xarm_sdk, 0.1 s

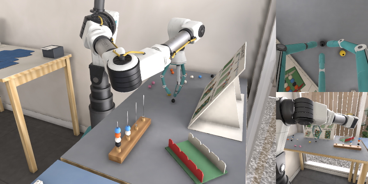R 434 -217 852, -1 0 -100, -25 97 0, 28, tips 0 -20 199, 18 10 199, -17 10 199. Base. Camera 421 -1143 1283, -15 89 -43, 99 16 0
arm.set_servo_cartesian([434.1, -217.4, 851.8, 179.9, -0.3, -165.3])
arm.set_gripper_position(135)
arm.move_thumb(0.0, -20.3, 199.2)
arm.move_index(18.0, 9.8, 199.3)
arm.move_middle(-17.4, 10.0, 199.1)
base.move(0.0, 0.0, 0.0)

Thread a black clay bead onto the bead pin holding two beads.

arm.set_servo_cartesian([434.6, -214.9, 844.7, 179.7, 0.0, -165.2])
arm.set_gripper_position(134)
arm.move_thumb(0.0, -20.9, 199.0)
arm.move_index(17.3, 9.0, 199.0)
arm.move_middle(-16.7, 9.3, 199.0)
base.move(0.0, -0.1, 0.0)
